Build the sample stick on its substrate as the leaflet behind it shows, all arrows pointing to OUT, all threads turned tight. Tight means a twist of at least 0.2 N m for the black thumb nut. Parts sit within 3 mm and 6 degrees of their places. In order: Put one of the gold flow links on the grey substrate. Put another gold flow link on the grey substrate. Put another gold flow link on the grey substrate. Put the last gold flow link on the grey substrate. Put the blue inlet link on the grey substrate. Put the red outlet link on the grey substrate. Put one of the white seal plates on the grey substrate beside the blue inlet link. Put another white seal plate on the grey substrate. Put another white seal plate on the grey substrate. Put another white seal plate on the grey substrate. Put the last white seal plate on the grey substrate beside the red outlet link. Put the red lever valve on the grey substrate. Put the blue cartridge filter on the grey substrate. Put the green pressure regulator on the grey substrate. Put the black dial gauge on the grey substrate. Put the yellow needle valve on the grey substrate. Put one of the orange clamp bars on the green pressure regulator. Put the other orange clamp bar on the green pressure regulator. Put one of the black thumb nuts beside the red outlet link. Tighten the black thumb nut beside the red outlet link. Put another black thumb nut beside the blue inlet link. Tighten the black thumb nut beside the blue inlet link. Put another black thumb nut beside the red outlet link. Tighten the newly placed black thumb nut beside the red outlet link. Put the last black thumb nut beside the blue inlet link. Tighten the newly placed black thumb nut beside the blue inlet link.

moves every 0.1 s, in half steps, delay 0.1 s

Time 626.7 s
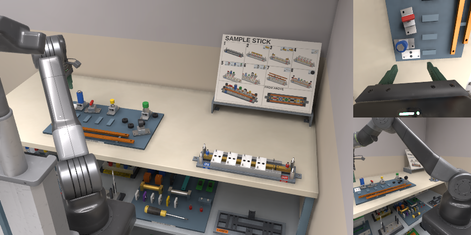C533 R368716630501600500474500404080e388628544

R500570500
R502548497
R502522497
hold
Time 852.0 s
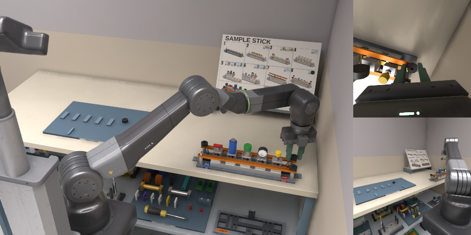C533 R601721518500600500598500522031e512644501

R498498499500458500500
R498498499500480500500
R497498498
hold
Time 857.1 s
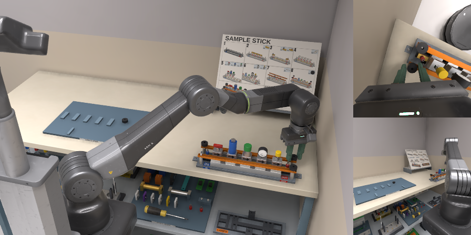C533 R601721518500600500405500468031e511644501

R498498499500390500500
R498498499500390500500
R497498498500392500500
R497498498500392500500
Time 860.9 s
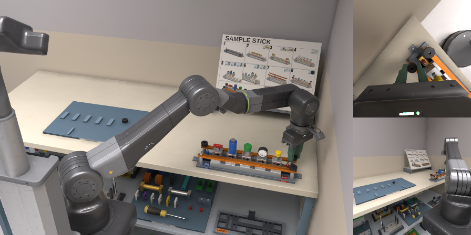C533 R601722518500600500407500463025e511644501

R497496498500610500500
R497498498500610500500
R497498498500610500500
R497498498500610500500
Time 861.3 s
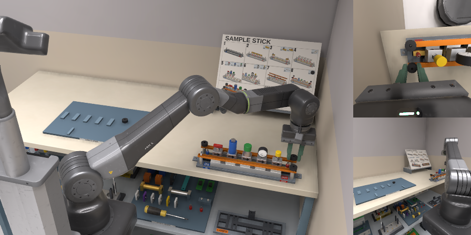C533 R601722518500600500406500534025e511644501

R497498498500602500500
R497498498500564500500
R497496498500522500510
R497496498500504500506
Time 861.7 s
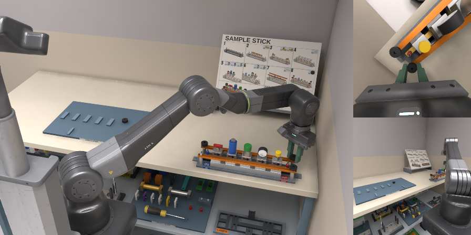C533 R601722518500600500442500582025e511644501

hold
hold
hold
hold
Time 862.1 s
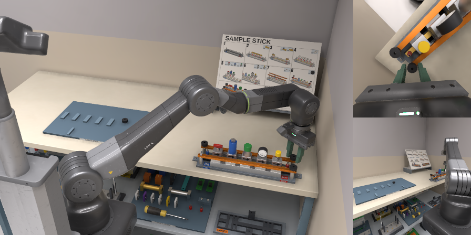C533 R601721518500600500442500582031e511644501

hold
hold
R498498499500454500500
R498498499500406500500
R497498498501392498500
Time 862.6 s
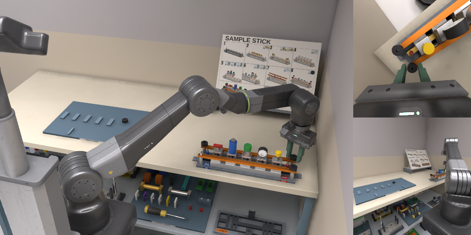C533 R601721518500600500418500557031e512644501

R496498500501392498500
R497498498500390500500
R498498499500390500500
R498498499500392500500
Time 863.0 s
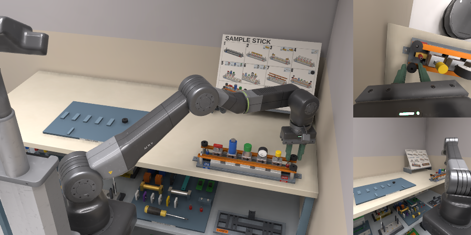C533 R601722518500600500403500477031e511644501

R498496499500392500500
R497498498500390500500
R497498498500390500500
R497498498500392500500
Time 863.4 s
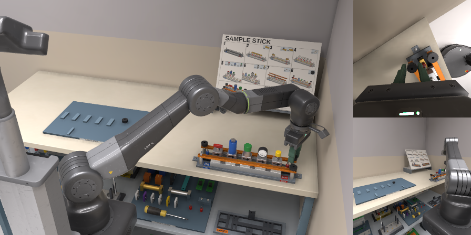C533 R601722518500600500452500412031e511644501

R498498499500392500500
R498498499500390500500
R498498499500390500500
R497498498500392500500
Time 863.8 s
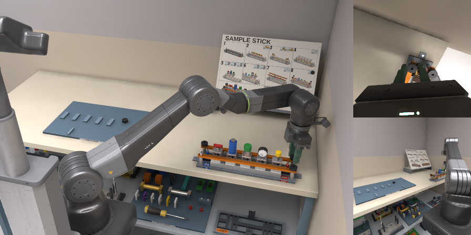C533 R601722518500600500532500405031e512644501

R497498498500392500500
R497496498500390500500
R498498499501390498500
R498498499501392498500
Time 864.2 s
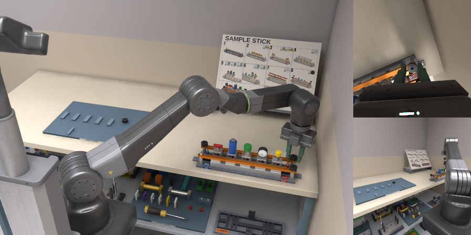C533 R601722518500600500592500461031e512644501

R497498498500398500500
R497498498500436500500
R498498499500478500500
hold
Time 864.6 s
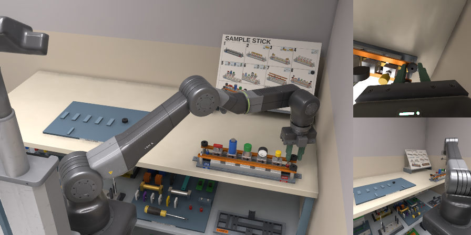C533 R601722518500600500600500509031e512644501

hold
R496498500500500500482
hold
hold
R497496498
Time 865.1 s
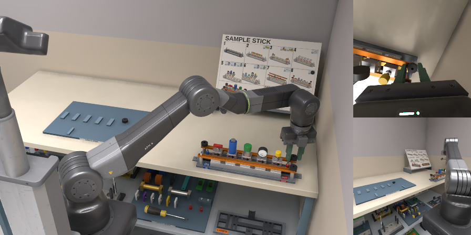C533 R601722518500600500600500509025e512644501

hold
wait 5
R497494498500546500500
R497494498500592500500
R497496498500608500500
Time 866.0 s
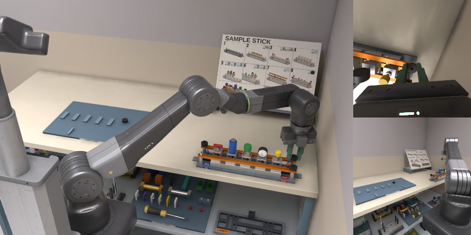C533 R601722518500600500599500485025e511644501

R495496497500610500500
R495494497500610500500
R495494497500608500500
R495494497500608500500
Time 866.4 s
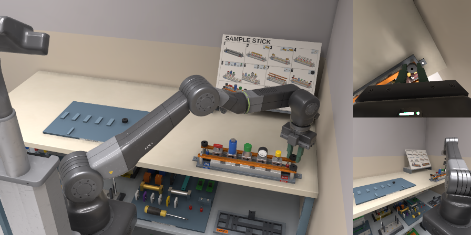C533 R601722518500600500563500423025e511644501

R495494497500610500500
R495494497500610500500
R495494497499610502500
R495494497499608502500
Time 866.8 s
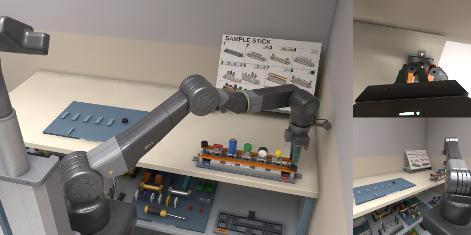C533 R601722518500600500475500403025e511644500

R497494498500608500500
R497496498500610500500
R497496498500610500500
R497496498500602500500
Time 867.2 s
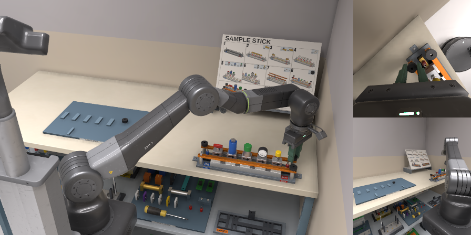C533 R601722518500600500412500452025e511644501

R498496496500586500500
R496496495500552500500
R495496497500520500500
hold
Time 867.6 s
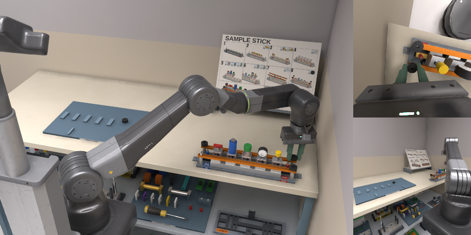C533 R601722518500600500400500500025e511644500

hold
R496496500500546500500
R496496500500588500500
R497496498500586500500
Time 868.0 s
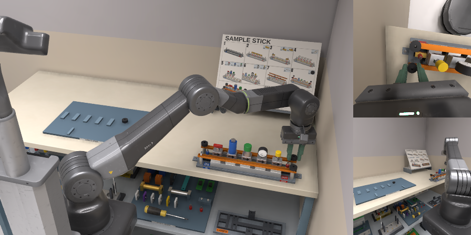C533 R601721518500600500403500524025e511643501

R497498498500564500500
R497498498500536500500
hold
hold
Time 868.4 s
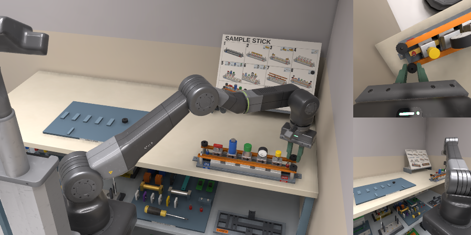C533 R601721518500600500419500558024e511643501

hold
hold
R497498501
R497500501
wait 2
R498500499500502500510
R498500499500502500507
hold
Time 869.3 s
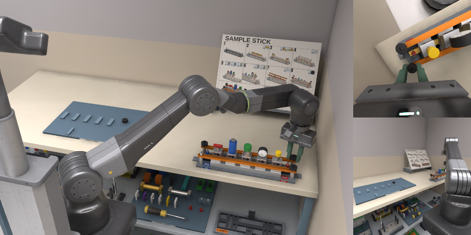C533 R601721518500600500419500559032e511644501

hold
R498496499
hold
hold
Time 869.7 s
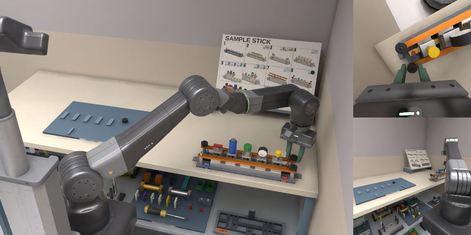C533 R601722518500600500420500560031e511644501

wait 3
R497480498
R493458500500498500500
R476442509500490500500
R455440520500480500506
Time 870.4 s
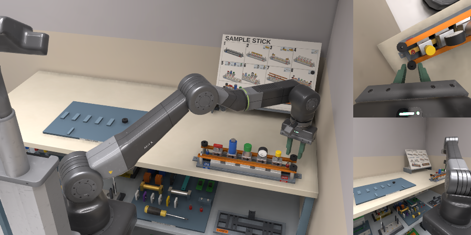C533 R599714519500600500418500557031e509640501

R425448536500466500500
R397466548500452500500
R384482554500446500500
R381496555500444500500
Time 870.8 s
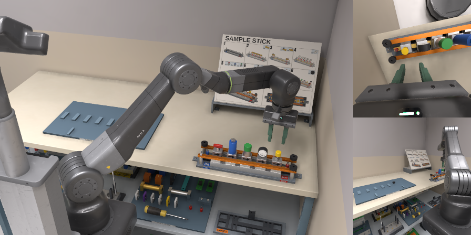C533 R582707527500600500405500532037e498626502

R380504556502444501500
R380508556502444501500
R380512556500444500500
R380512556499444502500
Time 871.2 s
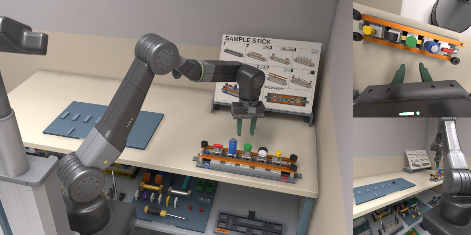C533 R556708540501600500401501489037e481612505

R381512555499444502500
R381512555500444500500
R381512555502444501500
R380512556502444501500
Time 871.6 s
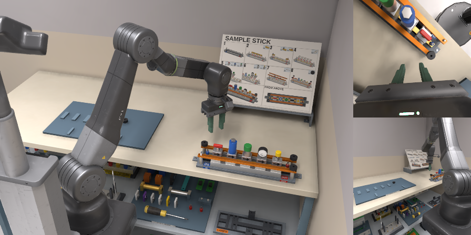C533 R527712555501600500418500443037e462603510

R382512557500444500500
R380512556500446500500
R381514555501446503500
R381512555501444503500
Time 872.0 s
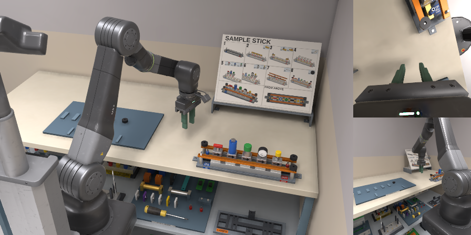C533 R500715568500600500449500414037e450601514

R383512556500444500500
R381512555500444500500
R383512556502444501500
R383514556502444501500
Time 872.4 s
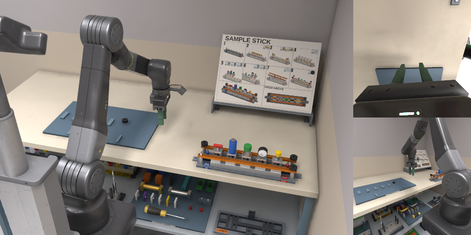C533 R474718581501600500490500400037e438601519

R383516556499444502500
R383516556499446502500
R392516552502450501500
R406516544502454501500
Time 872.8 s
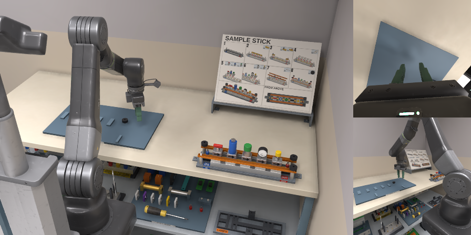C533 R449722593501600500531500405037e427604526

R432516532501466503500
R457514521502480501500
R481508508500492500500
R495502501
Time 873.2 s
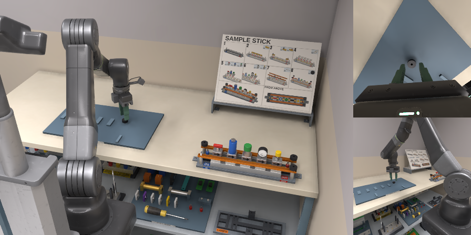C533 R438726598501600500548499412037e422606530

R501498498502500501500
hold
hold
hold
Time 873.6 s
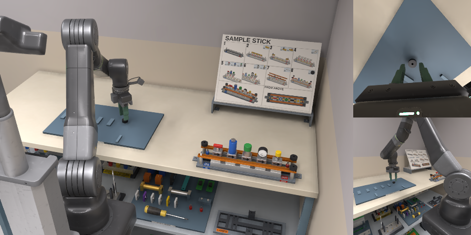C533 R438725598500600500548500412037e422606530

hold
hold
R504500498
hold
R501498498
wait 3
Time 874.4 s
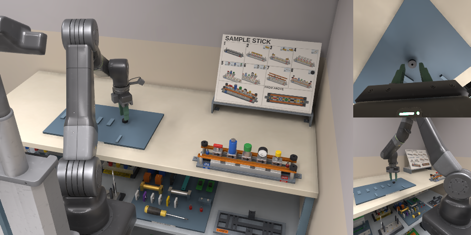C533 R439726598500600500548500412037e422606530

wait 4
R501510498
R501520498
R501522498
R500518496
R500514496
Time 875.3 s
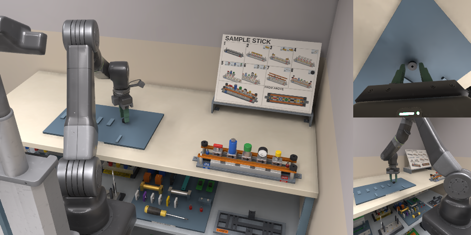C533 R439730599500600500548500412037e422608532

R499508497
R501504498
hold
hold
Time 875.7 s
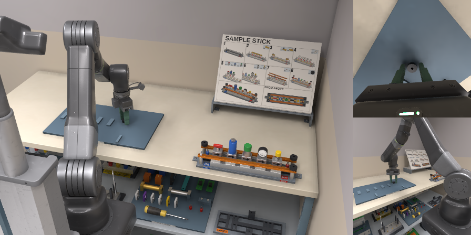C533 R439732598500600500548500412037e422609533

R498498499500500500476
hold
R501500498
hold
